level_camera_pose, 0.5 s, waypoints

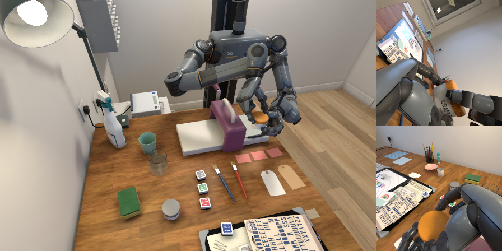R 244 456 558, 39 79 -48, -83 8 -55, 35, tips 17 11 124, 27 79 125, 6 45 63, -14 43 56. L 254 489 551, -92 -20 -33, -30 -15 94, 32, tips 15 -11 123, 26 -76 125, 6 -44 65, -13 -41 57. Camera 1446, 0 67 74, 100 0 0
R561614390539579452417508445035t500500500i500500500m500500500r500500500 L564622388408480467470485594032t500500500i500500500m500500500r500500500

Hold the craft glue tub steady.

R560614389557578475451508413020t506537492i497466490 L564622388408480467470485594017t506465492i497534488m500499499
